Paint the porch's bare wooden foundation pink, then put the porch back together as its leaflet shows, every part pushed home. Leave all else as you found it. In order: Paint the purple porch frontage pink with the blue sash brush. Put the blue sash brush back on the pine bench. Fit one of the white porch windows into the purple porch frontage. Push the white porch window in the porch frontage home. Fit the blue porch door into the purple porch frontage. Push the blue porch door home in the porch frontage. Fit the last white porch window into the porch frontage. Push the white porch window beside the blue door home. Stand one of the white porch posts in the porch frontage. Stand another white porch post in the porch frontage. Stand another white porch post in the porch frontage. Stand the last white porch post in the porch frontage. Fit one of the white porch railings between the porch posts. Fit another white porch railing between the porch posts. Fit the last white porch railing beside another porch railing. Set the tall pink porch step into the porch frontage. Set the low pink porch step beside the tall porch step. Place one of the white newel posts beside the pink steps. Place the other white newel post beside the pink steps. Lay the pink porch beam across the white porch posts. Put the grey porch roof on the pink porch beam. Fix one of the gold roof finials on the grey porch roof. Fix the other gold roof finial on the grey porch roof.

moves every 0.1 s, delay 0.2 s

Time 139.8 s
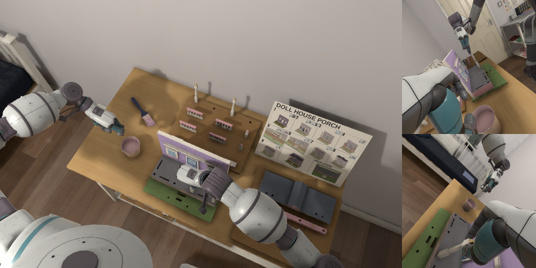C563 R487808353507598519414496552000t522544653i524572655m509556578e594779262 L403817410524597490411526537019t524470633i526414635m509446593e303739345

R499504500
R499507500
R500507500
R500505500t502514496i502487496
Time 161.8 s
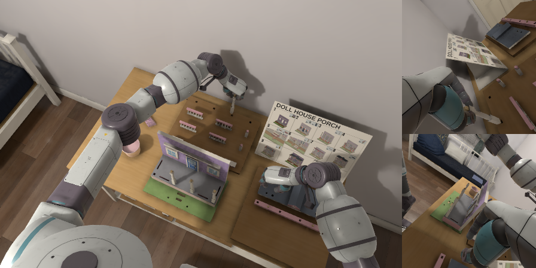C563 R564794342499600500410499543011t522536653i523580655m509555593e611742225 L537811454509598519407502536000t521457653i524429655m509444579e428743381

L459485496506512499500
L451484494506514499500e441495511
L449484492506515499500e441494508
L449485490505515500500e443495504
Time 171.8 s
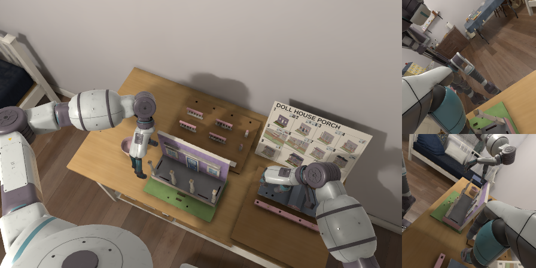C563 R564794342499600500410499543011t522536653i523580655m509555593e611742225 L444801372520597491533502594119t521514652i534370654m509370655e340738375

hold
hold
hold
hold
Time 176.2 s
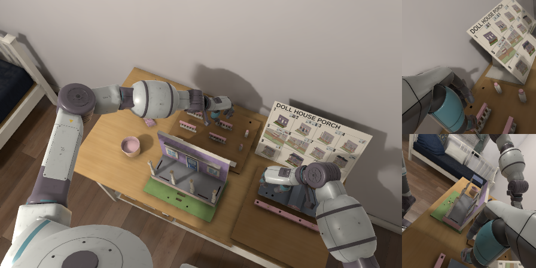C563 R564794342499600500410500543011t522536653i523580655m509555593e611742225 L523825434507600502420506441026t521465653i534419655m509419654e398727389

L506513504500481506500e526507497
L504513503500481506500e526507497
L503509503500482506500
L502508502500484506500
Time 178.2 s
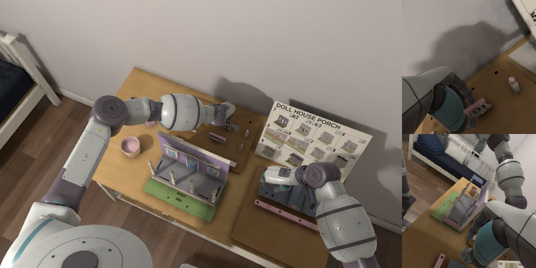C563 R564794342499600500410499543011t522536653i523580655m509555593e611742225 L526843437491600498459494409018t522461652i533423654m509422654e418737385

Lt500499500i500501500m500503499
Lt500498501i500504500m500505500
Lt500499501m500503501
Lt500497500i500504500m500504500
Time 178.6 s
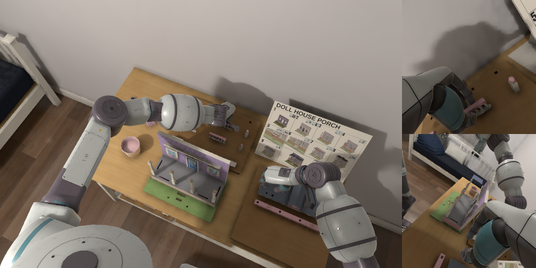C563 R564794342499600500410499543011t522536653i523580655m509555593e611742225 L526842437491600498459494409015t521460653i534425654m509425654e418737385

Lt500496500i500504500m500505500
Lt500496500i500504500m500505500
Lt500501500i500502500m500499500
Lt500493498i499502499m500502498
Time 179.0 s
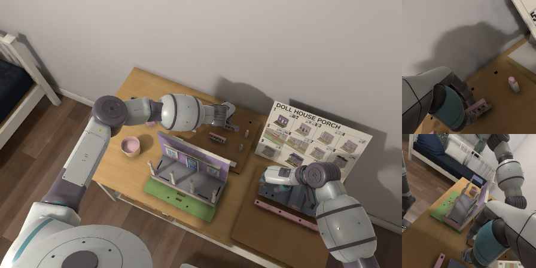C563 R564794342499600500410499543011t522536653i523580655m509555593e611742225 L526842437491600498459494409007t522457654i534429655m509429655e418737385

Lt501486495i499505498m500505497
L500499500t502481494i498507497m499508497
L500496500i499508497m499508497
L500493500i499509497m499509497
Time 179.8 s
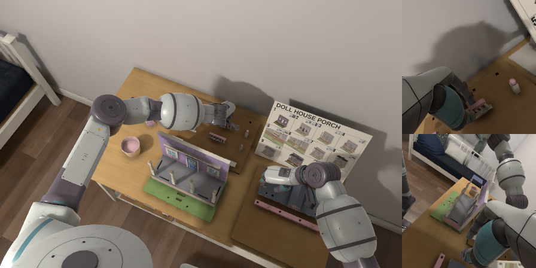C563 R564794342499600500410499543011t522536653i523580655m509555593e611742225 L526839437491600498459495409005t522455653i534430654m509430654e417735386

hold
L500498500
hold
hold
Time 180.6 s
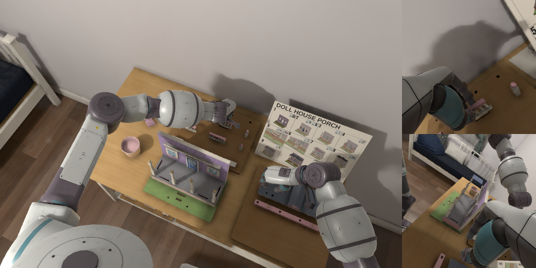C563 R564794342499600500410499543011t522536653i523580655m509555593e611742225 L526834436492600497456494410005t522455653i533430654m508430654e414730387

L487456479495513494500e459475505
L486454475496513495500e459474503
L487455471497512495500e461476502
L487457469497512495500e463479500
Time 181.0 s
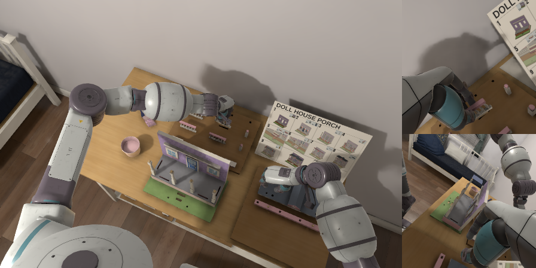C563 R564794342499600500410499543011t522536653i523580655m509555593e611742225 L521815428499600494439494421004t522455653i533430654m508430654e398720389

L487458467497512496500e464479498
L487458466497512496500e467479496
L488461463497513496500e469482496
L489461462498513496500e471483495
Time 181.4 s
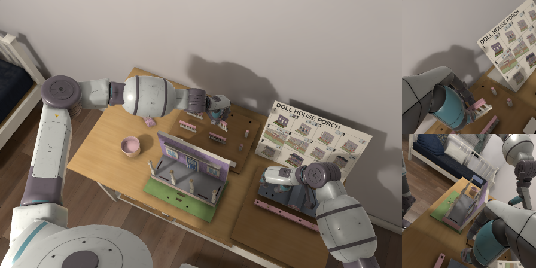C563 R564794342499600500410499543011t522536653i523580655m509555593e611742225 L516799416504600491427497431004t522455653i533430654m508430654e382711388

L490464460499513497500e474485495
L492465458499513496500e476486494
L492469456499514497500e479488494
L493470454500515497500e482488494
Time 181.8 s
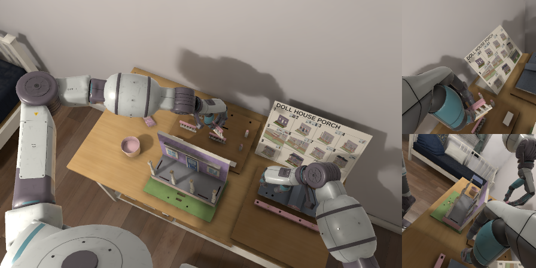C563 R564794342499600500410499543011t522536653i523580655m509555593e611742225 L512783399508599490416501446004t522455653i533430654m508430654e371704386

L496475451501516497500e487490496
L498481450502517497500e492493497
L502488449502518497500e498496499
L505494451503518498500
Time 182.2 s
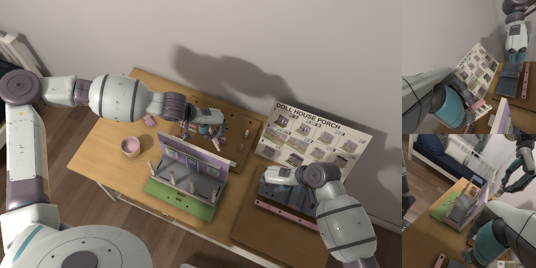C563 R564794342499600500410499543011t522536653i523580655m509555593e611742225 L509771379510599490406506466004t522455653i533430654m508430654e365700384

L508507454504518499500
L511517458504519500500
L514528464504519501500e527511507
L516537471505518501500e531514507
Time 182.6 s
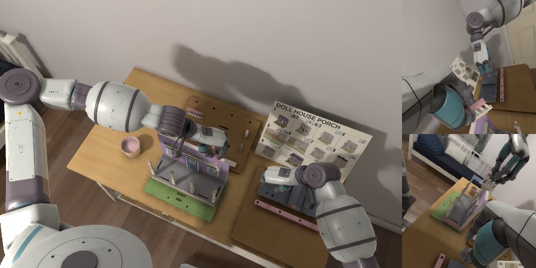C563 R564794342499600500410499543011t522536653i523580655m509555593e611742225 L511770359511599494401510493004t522455653i533430654m508430654e370701385

L517544479505516501500e533519507
L516550485504514502500e533523506
L514552491504513502500e531525505
L513552496504512502500t501484494m500508496e529524503
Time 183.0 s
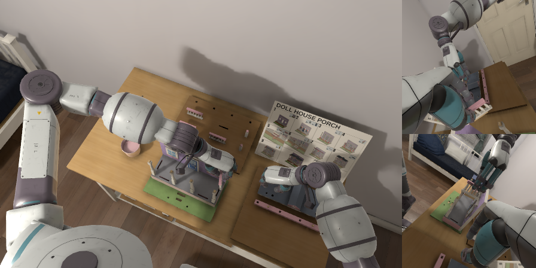C563 R564795342499600500410500543011t522536653i523580655m509555593e611742225 L519790347507600499403507522004t522455653i533430654m508430654e384709388

L510554500504510502500e526526502
L508552504504509502500e522525501
L503550506503508502500e517524500
L499546507503507502500e512522499
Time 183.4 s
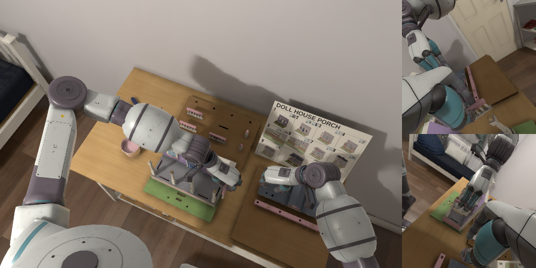C563 R564794342500600500410500543011t522536653i523580655m509555593e611742225 L523810347504600504407503536004t521455652i533430654m509430654e396719389

L496534506502505501500e505516499
L494522505502503500500
L495510502501501500500
hold
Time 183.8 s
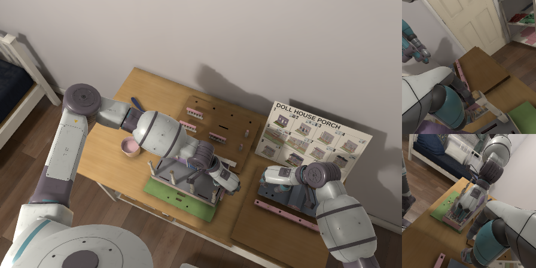C563 R564794342499600500410499543011t522536653i523580655m509555593e611742225 L522827350502600506410499544004t521455652i533430654m509430654e399727389

hold
hold
L497502502
L493502504500499499500
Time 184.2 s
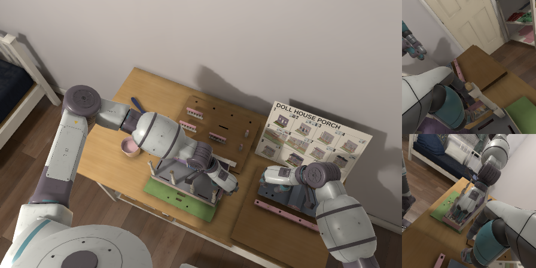C563 R564794342499600500410499543011t522536653i523580655m509555593e611742225 L521829350502600507411499545004t521455652i533430654m509430654e398727389

L491501504
L491500503
L493501502
L494501502
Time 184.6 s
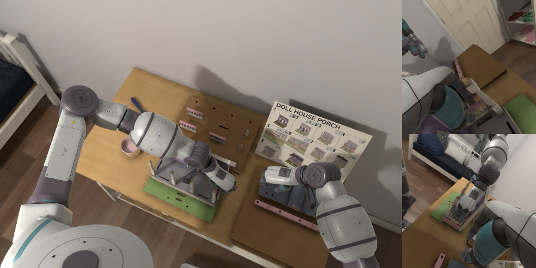C563 R564794342499600500410499543011t522536653i523580655m509555593e611742225 L518829351503600507410500544004t521455652i533430654m509430654e394727389

L496502501
hold
L500503500
L500503500
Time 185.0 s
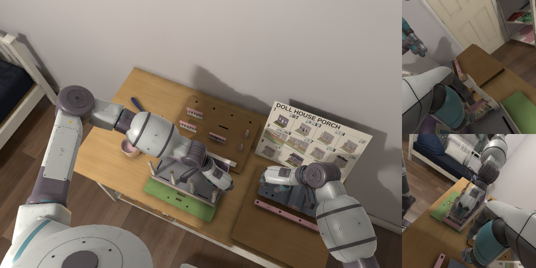C563 R564794342499600500410499543011t522536653i523580655m509555593e611742225 L516830352503600507410500544004t521455652i533430654m509430654e392728389

L500504500
L500503500
hold
L500501500
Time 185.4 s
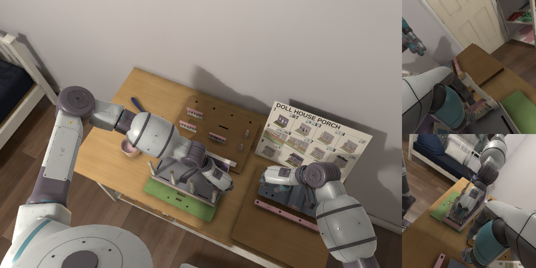C563 R564794342499600500410499543011t522536653i523580655m509555593e611742225 L516831352503600507410500544004t521455652i533430654m509430654e393729389

hold
hold
L500503500
L500506499
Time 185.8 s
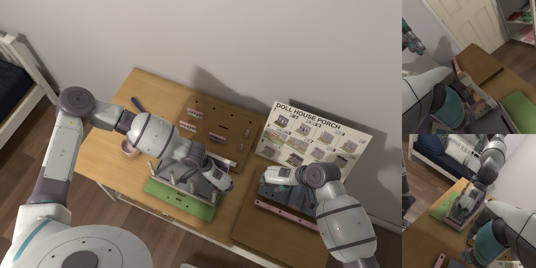C563 R564794342499600500410499543011t522536653i523580655m509555593e611742225 L516832352503600507410500544004t521455652i533430654m509430654e393729389

L500506499
L500504500t501488496i499507497m499506497
Lt500496499i500502499m500502499
L500502500500500501500t501500500i500499500m500499500
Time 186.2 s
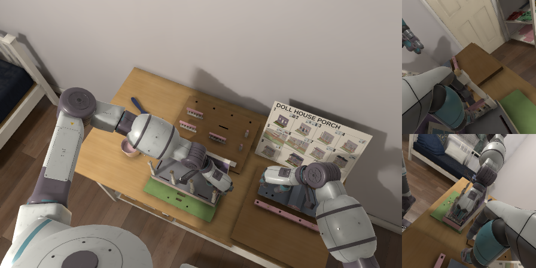C563 R564794342499600500410499543011t522536653i523580655m509555593e611742225 L517833352503600507410500544004t521455652i533430654m509430654e393730389

Lt500501500
Li500499500m500499500
Lt500501500i500499500m500499500
Lt500502500i500497500m500497500
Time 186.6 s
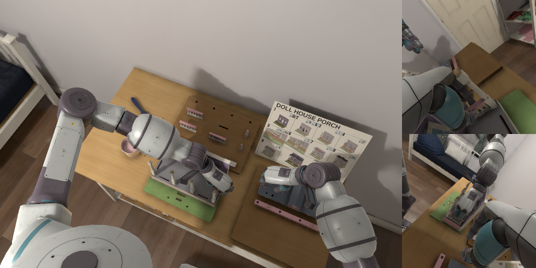C563 R564794342499600500410499543011t522536653i523580655m509555593e611742225 L516834352502600507410499544008t521457653i534429654m509429654e394730389

Lt500504500i500496500m500496500
Li500496500m500496500
Lt500502500i500497500m500497500
hold
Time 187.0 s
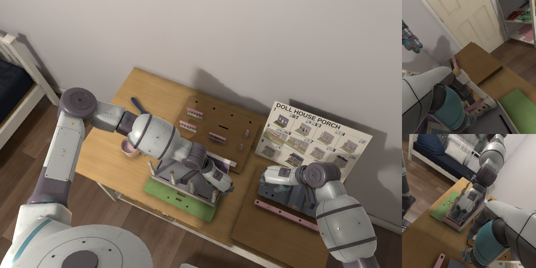C563 R564794342499600500410499543011t522536653i523580655m509555593e611742225 L516834352502600507410499544014t521460653i534425654m509425654e394730389

hold
hold
L500492500e500492501
L500484500e498487501
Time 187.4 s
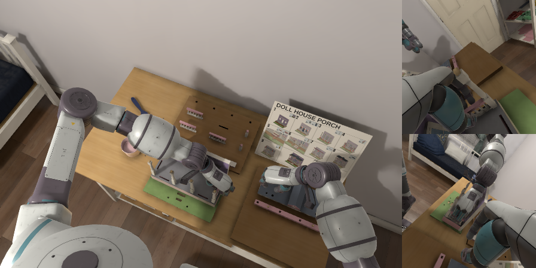C563 R564794342499600500410499543011t522536653i523580655m509555593e611742225 L517834352502600507410499544018t521461653i534423654m509423654e394730389

L500478501e496485501
L499475500e495484501
L497465500499499500500e491479501
L495454501498497500500e485474500
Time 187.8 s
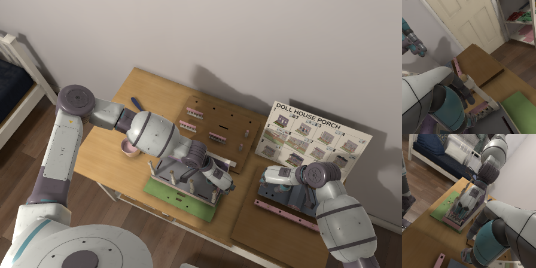C563 R564794342499600500410499543011t522536653i523580655m509555593e611742225 L516827352503600507410499544018t521461653i534423654m509423654e392724389

L491449503497496500500e480471498
L487449505496495501500t500503500i500497500m500497500e476472497
L484450509495493501500t500504500i500496500m500496500e472474496
L481453513494491501500e468477495
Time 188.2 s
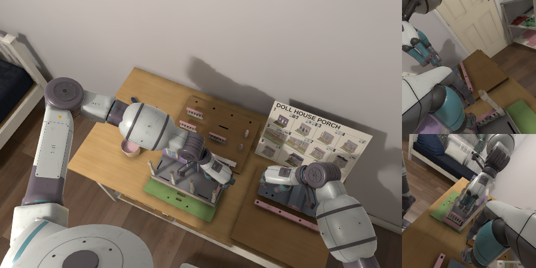C563 R564794342499600500410499543011t522536653i523580655m509555593e611742225 L513807353503600504408501540018t521461653i534423654m509423654e384712388

L478456520494489501500e465479493
L476461528495487502500e465481491
L476470535495485503500e468484491
L477480540496483504500
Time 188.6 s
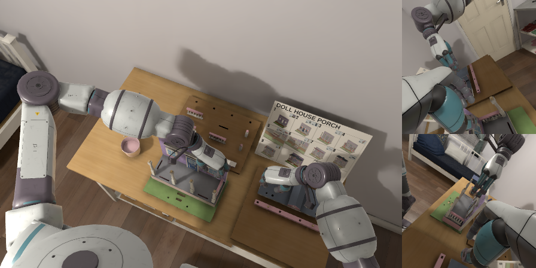C563 R564794342499600500410499543011t522536653i523580655m509555593e611742225 L504785361501600496403502524025t521465653i534419654m509419654e369703386

L480491545497482504500
L483498548499482503500
L486506548500482503500e491494496
L488512549500481503500e497494497
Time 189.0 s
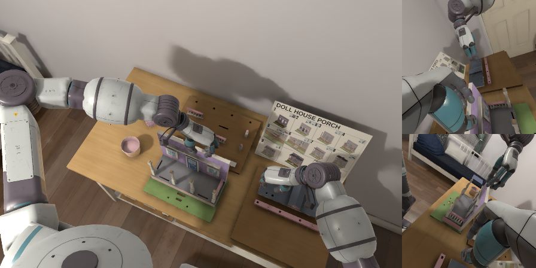C563 R564794342499600500410499543011t522536653i523580655m509555593e611742225 L496780377498600492400498501025t521465653i534419654m509419654e359700382

L490516549501481503500e501496499
L492520549502482503500e505500501
L494525548503483503500e509503504
L496525548504483502500e512504505
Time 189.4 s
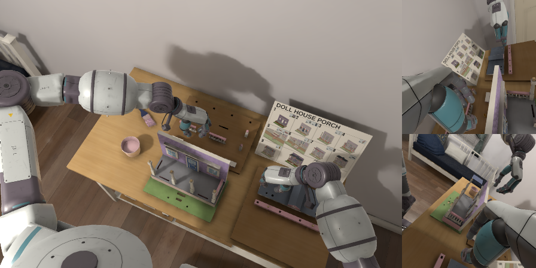C563 R564794342499600500410499543011t522536653i523580655m509555593e611742225 L490785398496599490404494474025t521465653i534419654m509419654e358699382

L497528547504483502500e514507505
L497529545504483502500e517509506
L499530544504483502500e519511506
L499535542504483502500e521516507
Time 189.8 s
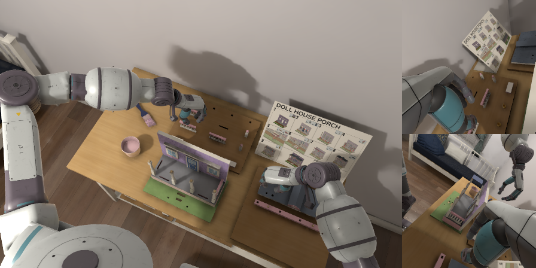C563 R564794342499600500410499543011t522536653i523580655m509555593e611742225 L489796418495600492414492450025t521465653i534419654m509419654e364701384

L501534542505483501500e522518507
L501536541505483501500e524521507
L502540538505483501500e526526506
L503540535506483501500e527528505
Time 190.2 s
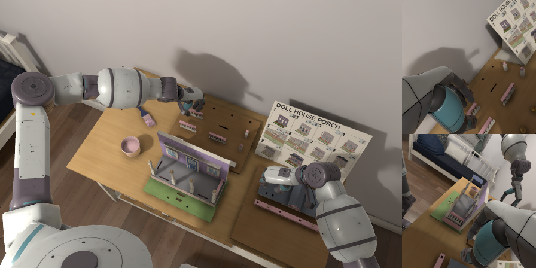C563 R564795342499600500410500543011t522536653i523580655m509555593e611742225 L488813439494600495432493427025t521465653i534419654m509419654e373709387

L503540529506484501500e526529504
L502540521505485501500e523529503
L503530513505488500500e517523501
L502519506504492500500
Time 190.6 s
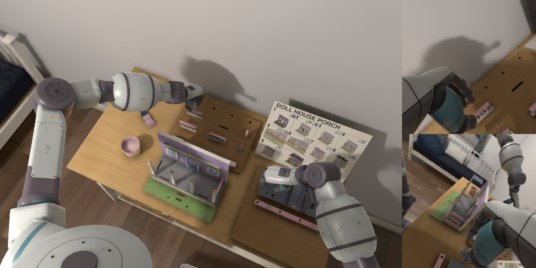C563 R564795342499600500410500543011t522536653i523580655m509555593e611742225 L489827451493600499450496414025t521465653i534419654m509419654e384721389

L502510500
hold
hold
L500501500
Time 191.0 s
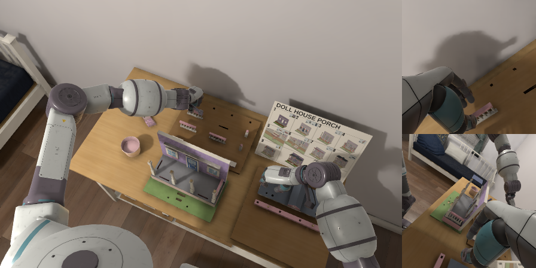C563 R564794342499600500410499543011t522536653i523580655m509555593e611742225 L489834453493600502458499409025t521465653i534419654m509419654e387725389

hold
hold
L500505500
L500510500i500501500m500501500
